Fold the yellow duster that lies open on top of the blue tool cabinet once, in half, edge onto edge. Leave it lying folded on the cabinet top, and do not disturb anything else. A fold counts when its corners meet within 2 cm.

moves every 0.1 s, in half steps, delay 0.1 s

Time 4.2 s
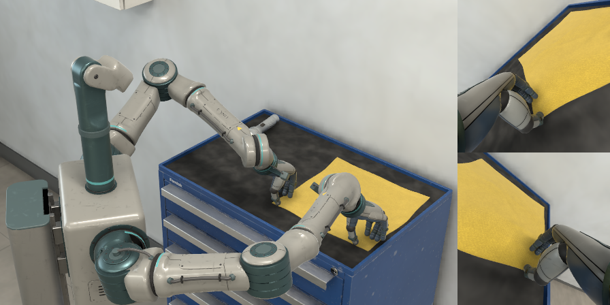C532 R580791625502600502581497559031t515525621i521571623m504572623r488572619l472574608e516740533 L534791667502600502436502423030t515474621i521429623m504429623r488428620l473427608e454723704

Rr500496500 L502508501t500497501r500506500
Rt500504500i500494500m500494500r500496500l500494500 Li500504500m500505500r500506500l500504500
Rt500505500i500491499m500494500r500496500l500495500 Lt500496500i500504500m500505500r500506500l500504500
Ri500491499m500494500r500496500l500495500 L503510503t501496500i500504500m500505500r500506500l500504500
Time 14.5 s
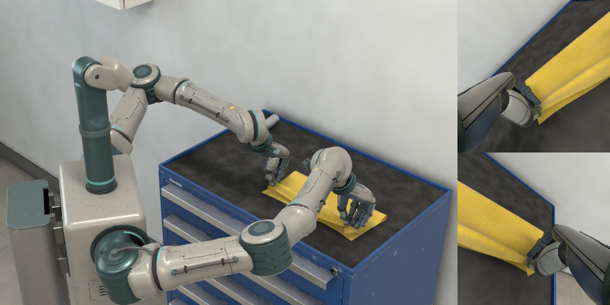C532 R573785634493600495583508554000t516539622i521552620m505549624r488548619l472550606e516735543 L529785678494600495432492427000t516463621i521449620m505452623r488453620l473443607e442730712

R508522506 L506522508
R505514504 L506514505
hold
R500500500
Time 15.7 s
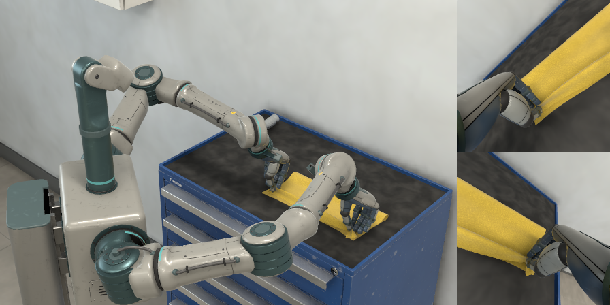C532 R575789634492600495583509554000t516539622i521552620m505549624r488548619l472550606e517738545 L529789678494600494432492427000t516463621i521449620m505452623r488453620l473443607e443731712

hold
hold
hold
R500498497t501516493i499493497m499495497r500502500l500502501 Lt501486494i499507497m500504497r500498500l500499500
Rt500505497i500501500m499504499r499510502l499507502 L498500499t500495497i500498500m499493500r499490501l499495501
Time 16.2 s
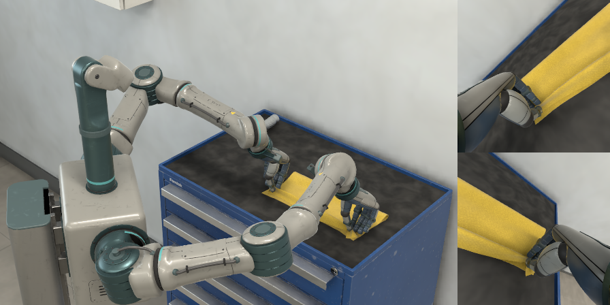C532 R575789634493600495583509554000t516539622i521552620m505549624r488548619l472550606e517738545 L529789677494600494432492427000t516463621i521449620m505452623r488453620l473443607e443731712

R497498497t499493499i500511502m499514499r500516501l500516502 L497498497t499506500i500488503m499484500r499484500l499491501
R497498497t499487500i500514502m500517499r500516500l500516501 L497498497t499510501i500485503m500482500r500483500l499489500
R497498497i500513502m500514500 L497498497t499512502i499486502r501489499l500492500
R497496497i500506501r500506499l501505500 L497496497t499506501i500493500r501494499
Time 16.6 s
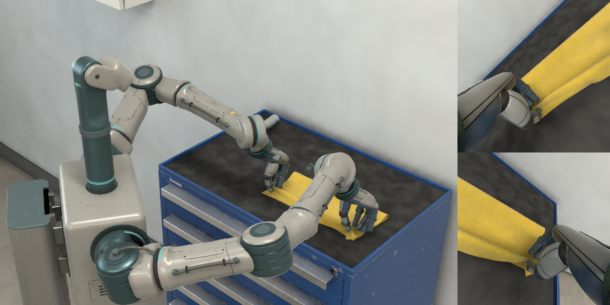C532 R575789633493600495584509554017t515532621i521564622m504564623r487564620l472566608e517737545 L529789677494600494432492427017t515468621i521436623m504436623r487436620l472433608e443731712

R497482497m500502500l501503500 L497482497i500498500e496502502
R495464496 L495464496r500499500
R492446494l500501500 L494448495
R489436491501500498500l499502500 L489436491
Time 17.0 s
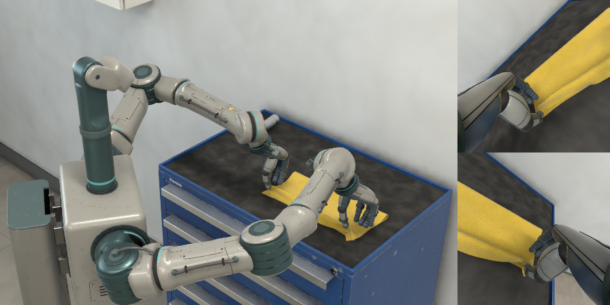C532 R574783633493600495584509554025t515527622i521568623m504568623r487568620l473570608e516735544 L528783676494600494432492427025t515472622i521432623m504433623r488432619l472431608e442730712

R487426484504500495500 L481428489504500495500
R485418474506500490500 L475418486509500492500
R483418467509500487500 L469418484512500489500e480476496
R481426463510500485500 L466426481513500488500e479480497
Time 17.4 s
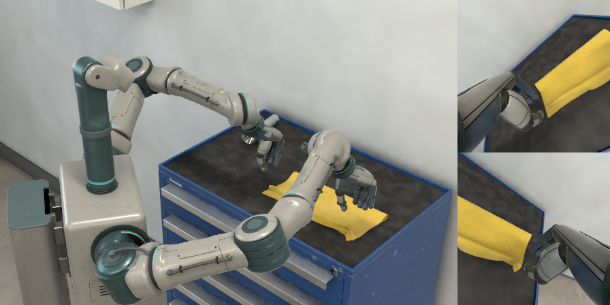C532 R571767629498600499584502554026t515527622i521568623m504568623r487568619l472572608e514728538 L524767674499600498432498427025t515472622i521432623m504433623r488432619l472431608e438724711

R485442469510500485500 L469442487513500488500e480482496
R490462478508500488500 L477460490512500492500e485486495
R496482489 L488482495505500497500e493492496
hold
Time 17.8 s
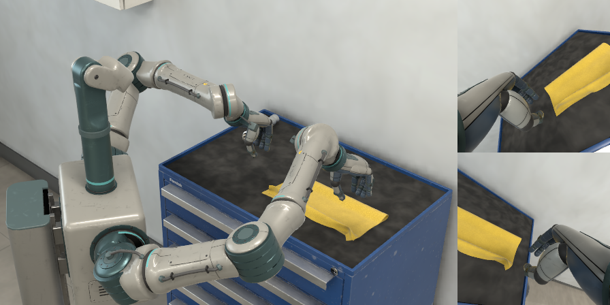C532 R568756623508600505584490554026t515527622i521568623m504568623r487568619l472572608e510725527 L518756671507600507432510427025t515472622i521432623m504433623r488432619l472431608e434721710

R502500501500500500500
L502500501
hold
hold
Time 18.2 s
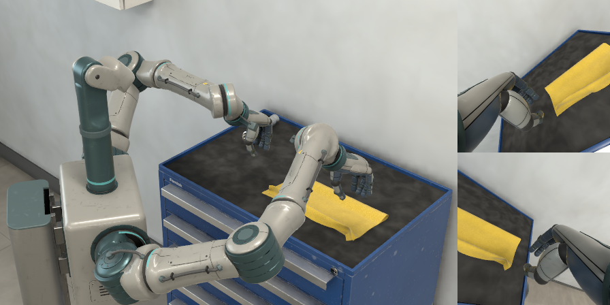C532 R569756623508600505583490554026t515527622i521568623m504568623r487568619l472572608e510724526 L518756671506600507432509427025t515472622i521432623m504433623r488432619l472431608e434720710

hold
hold
hold
hold
hold
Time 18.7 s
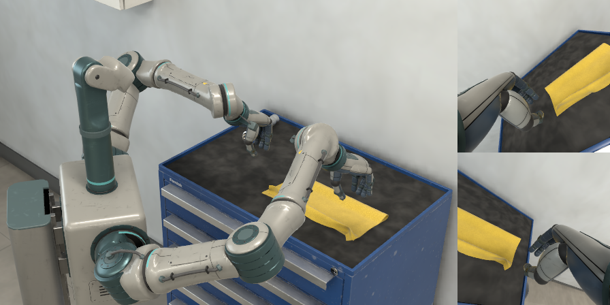C532 R569756623508600505583490554026t515527622i521568623m504568623r487568619l472572608e510725526 L518756671506600507432509427025t515472622i521432623m504433623r488432619l472431608e434720710

hold
hold
hold
hold
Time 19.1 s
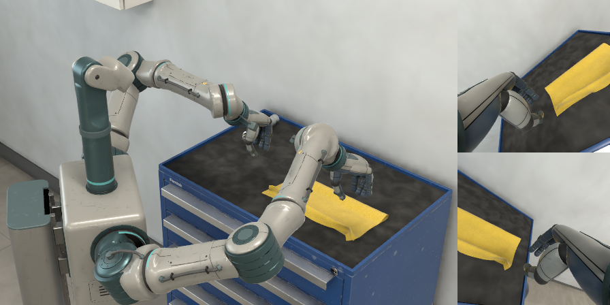C532 R569756623508600505583490554026t515527622i521568623m504568623r487568619l472572608e510725526 L518756671506600507432509427025t515472622i521432623m504433623r488432619l472431608e434720710

hold
hold
hold
hold
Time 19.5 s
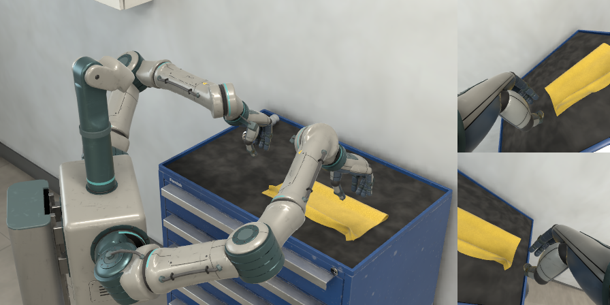C532 R569756623508600505583490554026t515527622i521568623m504568623r487568619l472572608e510725526 L518756671506600507432509427025t515472622i521432623m504433623r488432619l472431608e434720710

done
